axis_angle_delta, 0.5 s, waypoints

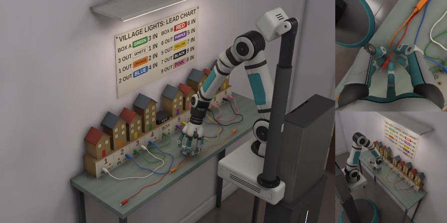R 418 91 883, -3 32 -95, 98 -20 -10, 32, tips 0 -24 147, 23 -7 147, 15 20 146, -14 19 147, -24 -8 147. Base. Camera -800 1597 2229, 58 -64 -50, -74 -67 1

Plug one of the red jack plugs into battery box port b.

position: 0.0 -0.4 -0.2; gripper: 1.1; thumb: 0.0 1.1 -0.2; index: -1.3 0.4 -0.4; middle: -0.8 -1.0 -0.3; ring: 0.8 -1.1 -0.3; little: 1.2 0.4 -0.3
base: 0.0 0.0 0.0
